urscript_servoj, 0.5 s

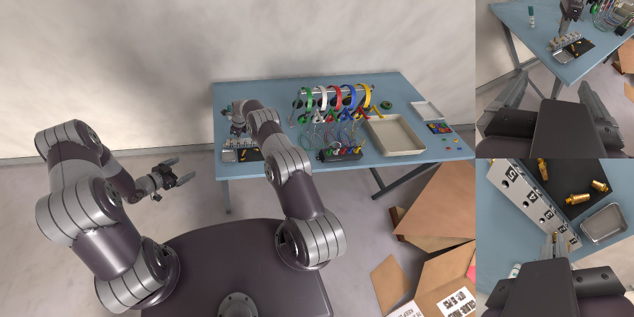R joints -6 76 7 44 0 46 131, 633 -129 64, 10 1 -99, -81 58 -8, 7. L joints 22 41 37 107 -70 -65 -8, 444 138 148, 56 -69 -45, -79 -62 -3, 94. Torso joints 782. Camera 12 -11 844, 53 -10 -84, -18 -98 0
servoj([-0.1027, 1.3328, 0.1261, 0.7721, 0.0020, 0.8045, 2.2913]) # right
rq_move(235) # right
servoj([0.3818, 0.7206, 0.6471, 1.8686, -1.2275, -1.1367, -0.1328]) # left
rq_move(0) # left
set_torso([0.782])

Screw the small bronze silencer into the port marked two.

servoj([-0.1032, 1.3383, 0.1264, 0.7617, -0.0011, 0.8134, 2.5927]) # right
rq_move(195) # right
servoj([0.3825, 0.7198, 0.6472, 1.8695, -1.2280, -1.1369, -0.1330]) # left
